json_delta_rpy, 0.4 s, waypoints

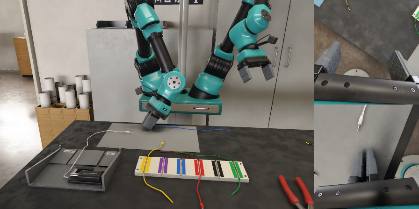R 620 -109 23, 28 -50 -82, -87 -49 0, 5. L 537 294 202, 54 28 -79, 46 -89 0, 94. Camera 1425 28 395, -93 -12 -34, -13 99 0

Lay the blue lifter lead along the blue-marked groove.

{"right": {"position": {"x": 14.1, "y": 9.3, "z": 20.6}, "rotation": {"roll": -1.3, "pitch": -1.3, "yaw": 7.3}, "grip": 0.00}, "left": {"position": {"x": -0.2, "y": 0.3, "z": 0.0}, "rotation": {"roll": 0.0, "pitch": -0.3, "yaw": -0.2}}}
